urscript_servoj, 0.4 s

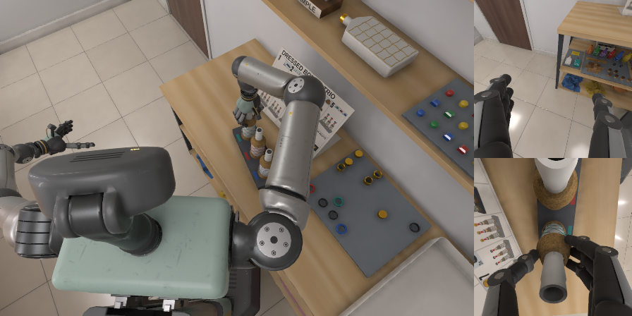R joints 100 17 -127 71 -62 19 25, 631 -175 172, -1 -3 -100, -50 86 -2, 48, tips 0 -31 145, 23 27 146, 0 34 147, -23 27 146. L joints 19 57 -12 43 -59 27 100, 566 577 92, 69 -46 -56, -58 -81 -6, 126, tips 0 76 145, 23 -74 146, 0 -73 147, -23 -74 147. Torso joints 826. Base. Camera -25 -183 1155, 43 5 -90, 5 -100 -3
servoj([1.7424, 0.2959, -2.2144, 1.2329, -1.0770, 0.3337, 0.4407]) # right
rq_move(157) # right
set_thumb([0.000, -0.031, 0.145]) # right
set_index([0.023, 0.027, 0.146]) # right
set_middle([0.000, 0.034, 0.147]) # right
set_ring([-0.023, 0.027, 0.146]) # right
servoj([0.3245, 0.9967, -0.2138, 0.7464, -1.0225, 0.4791, 1.7411]) # left
rq_move(0) # left
set_thumb([0.000, 0.076, 0.145]) # left
set_index([0.023, -0.074, 0.146]) # left
set_middle([0.000, -0.073, 0.147]) # left
set_ring([-0.023, -0.074, 0.147]) # left
set_torso([0.826])
set_base([0.000, 0.000, 0.0000])

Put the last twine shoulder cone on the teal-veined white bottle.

servoj([1.7233, 0.2908, -2.2173, 1.2235, -1.0667, 0.3160, 0.4413]) # right
rq_move(153) # right
set_thumb([0.000, -0.033, 0.145]) # right
set_index([0.023, 0.028, 0.146]) # right
set_middle([0.000, 0.036, 0.147]) # right
set_ring([-0.023, 0.028, 0.146]) # right
servoj([0.3280, 0.9963, -0.2175, 0.7434, -1.0228, 0.4795, 1.7403]) # left
set_thumb([0.000, 0.075, 0.145]) # left
set_index([0.023, -0.074, 0.147]) # left
set_base([0.000, 0.000, 0.0003])
